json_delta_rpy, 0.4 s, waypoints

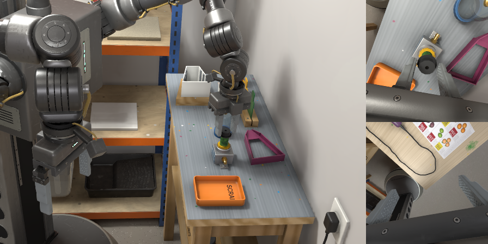R 451 -451 292, 0 0 -100, 0 -100 0, 110. L 565 142 105, 0 0 -100, 65 76 0, 38. Base. Camera 905 -1029 926, -31 77 -55, 91 42 7

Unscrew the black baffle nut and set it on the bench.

{"right": {"position": {"x": 0.0, "y": 0.0, "z": -0.2}}, "left": {"position": {"x": 0.0, "y": 0.2, "z": 0.3}, "rotation": {"roll": 0.0, "pitch": -0.1, "yaw": -56.3}}}
